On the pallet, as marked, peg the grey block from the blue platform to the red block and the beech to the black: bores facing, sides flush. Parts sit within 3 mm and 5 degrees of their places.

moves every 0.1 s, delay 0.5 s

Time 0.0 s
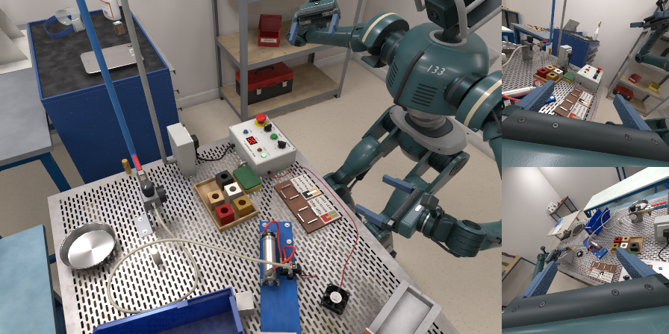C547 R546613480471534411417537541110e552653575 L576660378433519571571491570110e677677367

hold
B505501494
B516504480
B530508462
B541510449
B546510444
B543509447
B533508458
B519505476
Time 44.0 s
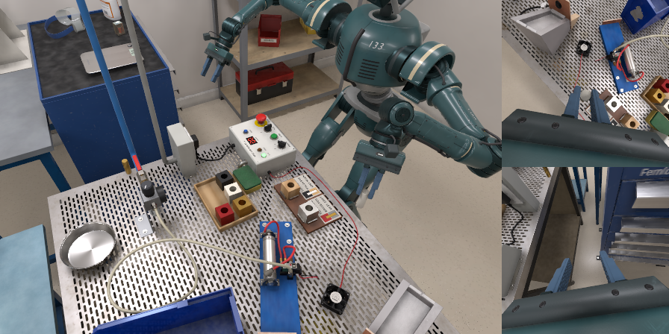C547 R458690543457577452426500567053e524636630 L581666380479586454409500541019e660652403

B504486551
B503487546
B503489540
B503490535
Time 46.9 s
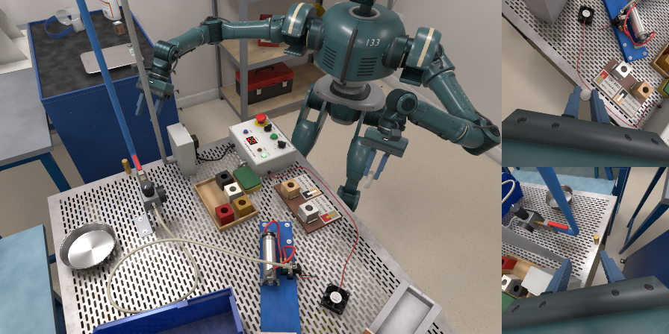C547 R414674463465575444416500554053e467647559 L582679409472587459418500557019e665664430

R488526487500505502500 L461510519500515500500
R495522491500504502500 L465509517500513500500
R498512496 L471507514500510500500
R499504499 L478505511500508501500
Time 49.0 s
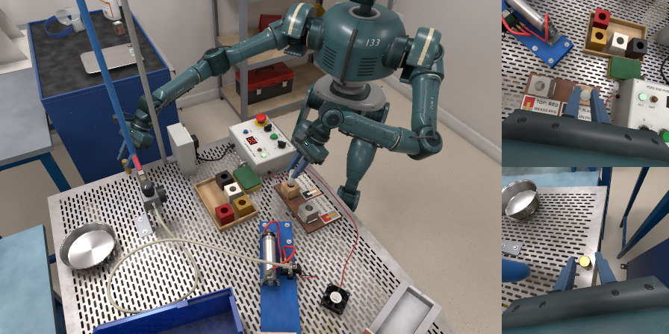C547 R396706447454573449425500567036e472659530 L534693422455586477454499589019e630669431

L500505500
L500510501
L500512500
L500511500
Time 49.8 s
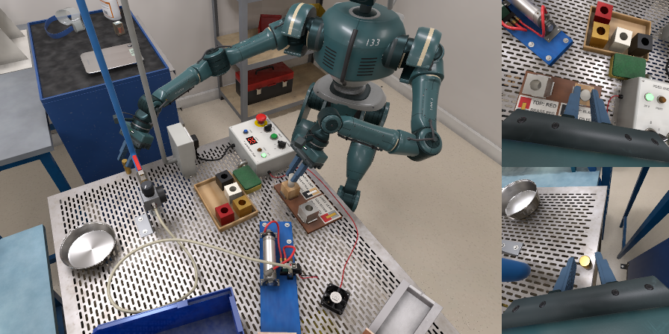C547 R396706447454573449425500567036e472659530 L534698422455586477454499589019e630671432

hold
L501502500
hold
hold
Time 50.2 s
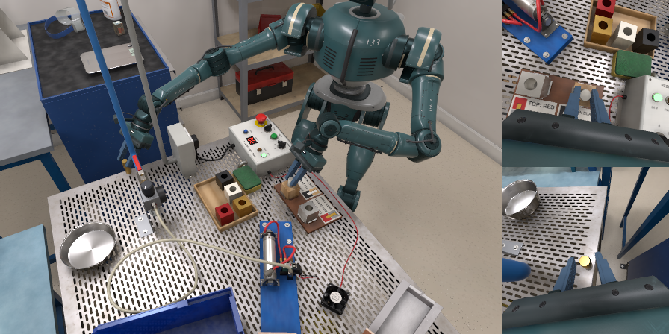C547 R396706447454573449425500567036e472659530 L534702422455586477454499589019e631673433

R500501500500500500464 L500502500501500499517
hold
L500501500500500500500
hold
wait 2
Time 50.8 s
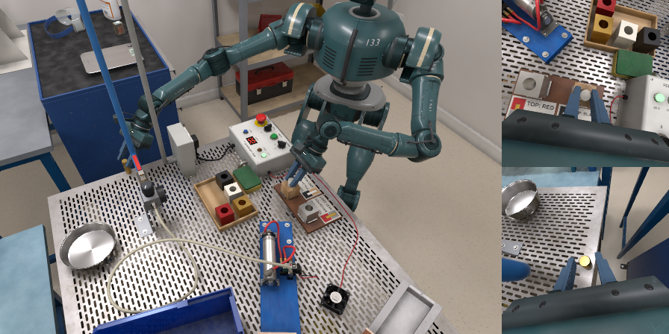C547 R396706448454573449425500567036e472659530 L534702422455586477454499589019e631673433

hold
hold
R500486499 L500488500500500500517
R501472499 L502475500
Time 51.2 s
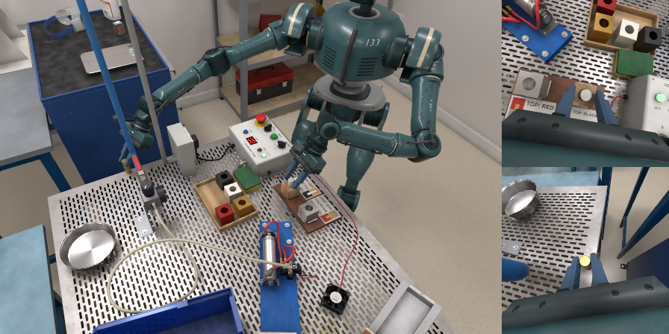C547 R396707448454573449425500567019e472659530 L534703422455586478454499589036e631673433

R503460502501499499500 L512467500499500501500
R505454505501498499500 L523466499499501503500
R512452511500496499500 L535471497498502504500
R520456517500494499500e490484536 L543477497498503504500
R527461522500493499500 L546480498498503505500
R532466524501492499500 L546482498498503505500
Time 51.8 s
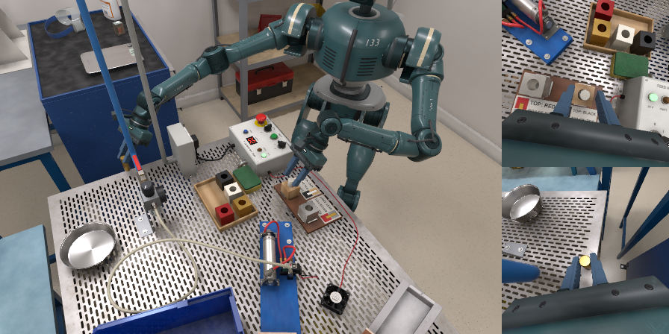C547 R396699447454573449425500567019e471655532 L535695422455586477454499589049e632669431

R537472525501492500500 L544485499498502504500
R541479526500492499500 L539486499498502503500
R544486526501491499500 L531489498499502503500
R545492526501491499500 L524492498
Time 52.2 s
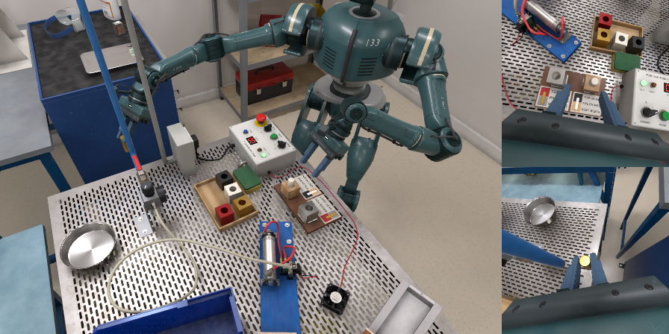C547 R403679454459574447421500561019e467648547 L551683421448582476457499590053e651667429

R547501525501491499500 L514496499500501501500
R547509523501491499500
R547517517501490499500
R547523508501488499500
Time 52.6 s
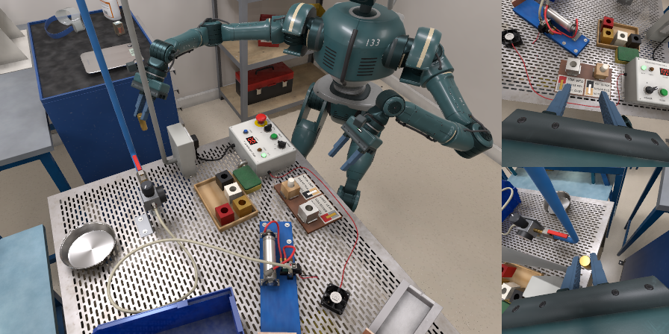C547 R420668465465575443414499552019e467643566 L569676420443578475460500592053e671664432

R547523495500486499500
R547519482500485499500
R546514472500484499500
R544510467499484499500
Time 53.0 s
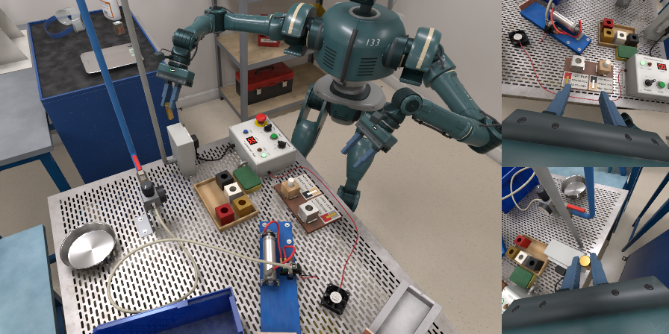C547 R441669476473576441408499540019e472639582 L574674420441577475461500592053e675664433

R543506465499485500500e491515466
R543505465499485500500e492512464
R542504465499484499500e495514460
R542504465499485499500e497516460
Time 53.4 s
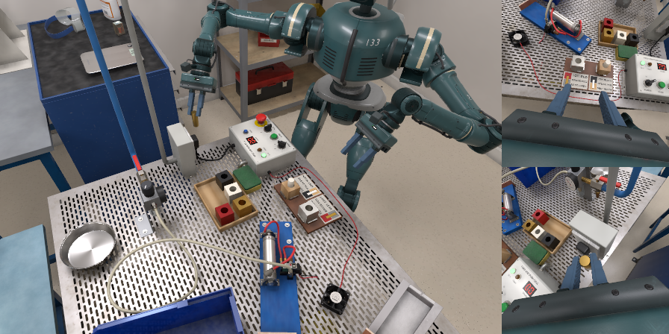C547 R462678472488577437402500519019e471641580 L574674420441577475461500592053e675664433

R542506466499485500500e500515457
R542505465499485500500e502513457
R542504466499485500500
R543504466499484500500
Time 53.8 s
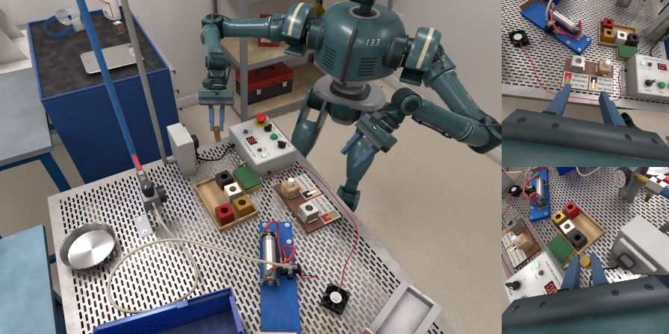C547 R481682456503576435400500495019e467647563 L574675420441577475461500592053e675664433

R542505466499485499500
R542505467499485499500
R542504467499485500500
R541504467499485500500
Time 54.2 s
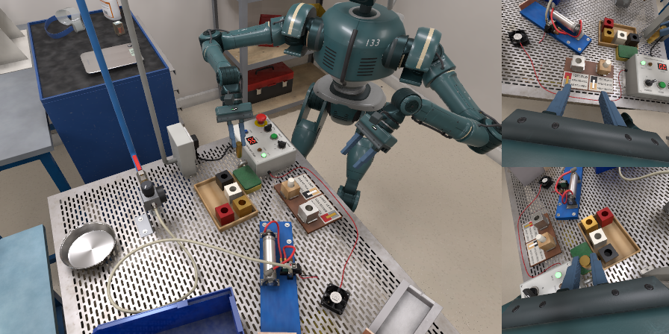C547 R500684440519575437404501472019e468653544 L574674420441577475461500592053e675664433

R538504470499486500500
R533504474499488500500
R527503479499491500500
R520502484499493499500
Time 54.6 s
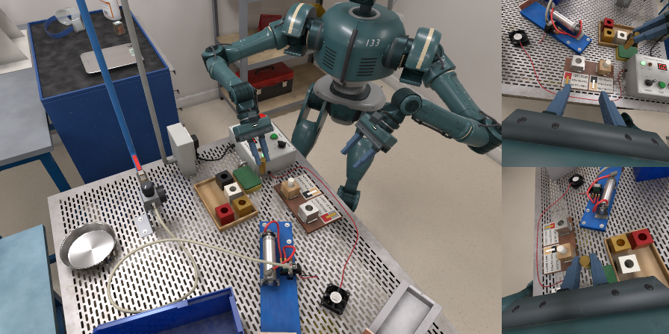C547 R518686425534575443414501449019e475658523 L574674420441577475461500592053e675664433

R511500491499496499500
hold
hold
R500500501
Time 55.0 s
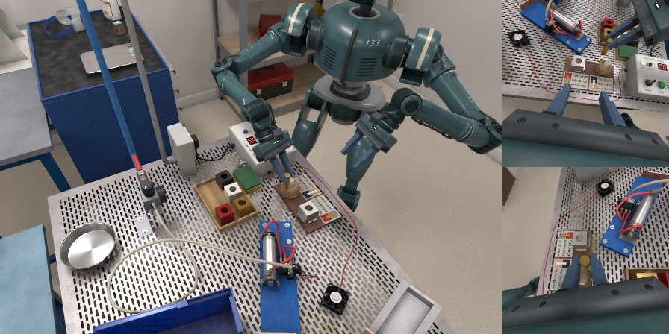C547 R534688412545574450426500433019e484659508 L574674420441577475461500592053e675664433

R502500499
R509501492500499500500
R517502485
R520503483
